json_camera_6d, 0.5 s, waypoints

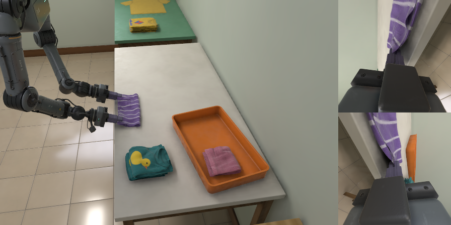R -253 38 1390, 93 17 33, 34 -76 -55, 3. L -286 -90 1549, 93 17 33, -34 76 55, 6. Base. Camera 933, 0 -78 -63
{"right": {"position": [-0.253, 0.038, 1.390], "rotation": [-0.158, -0.627, 0.763, 0.340, -0.760, -0.554], "gripper": 0.003}, "left": {"position": [-0.286, -0.090, 1.549], "rotation": [0.160, 0.621, -0.768, -0.341, 0.764, 0.547], "gripper": 0.006}, "base": [0.000, 0.000, 0.000]}

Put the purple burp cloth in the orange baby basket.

{"right": {"position": [-0.253, 0.037, 1.390], "rotation": [-0.158, -0.621, 0.768, 0.349, -0.763, -0.545], "gripper": 0.016}, "left": {"position": [-0.286, -0.090, 1.548], "rotation": [0.154, 0.622, -0.768, -0.350, 0.761, 0.546], "gripper": 0.018}, "base": [0.000, 0.000, 0.000]}
